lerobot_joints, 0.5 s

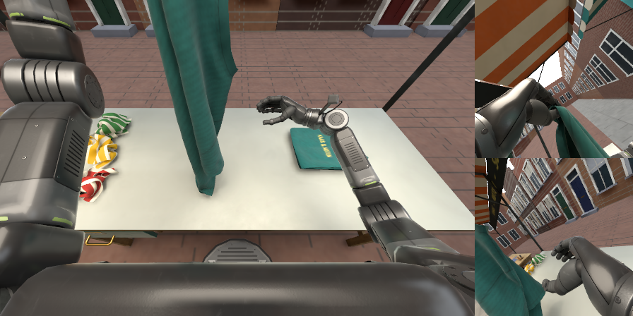R joints 31 31 -20 92 106 -50 13, 510 -91 1112, -18 95 -24, 95 23 21, 55, tips 15 12 124, 21 82 126, 4 82 125, -12 82 122, -27 84 109. L joints 94 16 -12 55 128 -90 -31, 432 103 1551, -23 -85 -47, 13 45 -88, 0, tips 15 -38 125, 22 -51 126, 3 -50 125, -12 -47 122, -28 -49 109. Torso joints 381. Base. Head 0 54. Camera 67 0 1464, 59 0 -81, 0 -100 0
{"right_j1.pos": 31.0, "right_j2.pos": 31.5, "right_j3.pos": -20.1, "right_j4.pos": 92.4, "right_j5.pos": 105.7, "right_j6.pos": -50.4, "right_j7.pos": 13.3, "right_grip.pos": 57, "right_thumb_x.pos": 15.0, "right_thumb_y.pos": 11.6, "right_thumb_z.pos": 124.2, "right_index_x.pos": 21.1, "right_index_y.pos": 81.5, "right_index_z.pos": 125.6, "right_middle_x.pos": 3.9, "right_middle_y.pos": 81.7, "right_middle_z.pos": 125.3, "right_ring_x.pos": -12.3, "right_ring_y.pos": 82.2, "right_ring_z.pos": 121.6, "right_little_x.pos": -27.1, "right_little_y.pos": 84.4, "right_little_z.pos": 109.4, "left_j1.pos": 94.5, "left_j2.pos": 15.9, "left_j3.pos": -12.3, "left_j4.pos": 55.1, "left_j5.pos": 127.8, "left_j6.pos": -89.8, "left_j7.pos": -31.5, "left_grip.pos": 0, "left_thumb_x.pos": 15.3, "left_thumb_y.pos": -37.7, "left_thumb_z.pos": 124.9, "left_index_x.pos": 22.0, "left_index_y.pos": -50.5, "left_index_z.pos": 125.7, "left_middle_x.pos": 3.1, "left_middle_y.pos": -50.2, "left_middle_z.pos": 125.0, "left_ring_x.pos": -12.2, "left_ring_y.pos": -46.8, "left_ring_z.pos": 121.6, "left_little_x.pos": -27.9, "left_little_y.pos": -49.1, "left_little_z.pos": 109.4, "t1.pos": 381.3, "forward.pos": 0.0, "left.pos": 0.0, "turn_left.pos": 0.0, "pan.pos": -0.1, "tilt.pos": 54.0}

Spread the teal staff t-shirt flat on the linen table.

{"right_j1.pos": 37.4, "right_j2.pos": 28.3, "right_j3.pos": -24.9, "right_j4.pos": 84.1, "right_j5.pos": 108.9, "right_j6.pos": -58.3, "right_j7.pos": 21.2, "right_grip.pos": 57, "right_thumb_x.pos": 15.1, "right_thumb_y.pos": 11.4, "right_thumb_z.pos": 124.2, "right_index_x.pos": 21.1, "right_index_y.pos": 81.7, "right_index_z.pos": 125.6, "right_middle_x.pos": 3.9, "right_middle_y.pos": 81.9, "right_middle_z.pos": 125.4, "right_ring_x.pos": -12.2, "right_ring_y.pos": 82.0, "right_ring_z.pos": 121.6, "right_little_x.pos": -27.1, "right_little_y.pos": 84.3, "right_little_z.pos": 109.4, "left_j1.pos": 94.5, "left_j2.pos": 15.9, "left_j3.pos": -12.3, "left_j4.pos": 55.0, "left_j5.pos": 127.8, "left_j6.pos": -89.8, "left_j7.pos": -31.5, "left_grip.pos": 0, "left_thumb_x.pos": 19.0, "left_thumb_y.pos": -70.8, "left_thumb_z.pos": 108.3, "left_index_x.pos": 19.3, "left_index_y.pos": -30.5, "left_index_z.pos": 116.7, "left_middle_x.pos": 4.6, "left_middle_y.pos": -41.5, "left_middle_z.pos": 120.0, "left_ring_x.pos": -12.2, "left_ring_y.pos": -47.4, "left_ring_z.pos": 121.6, "left_little_x.pos": -27.8, "left_little_y.pos": -49.1, "left_little_z.pos": 109.4, "t1.pos": 381.3, "forward.pos": 0.0, "left.pos": -0.1, "turn_left.pos": 0.0, "pan.pos": -0.1, "tilt.pos": 54.0}
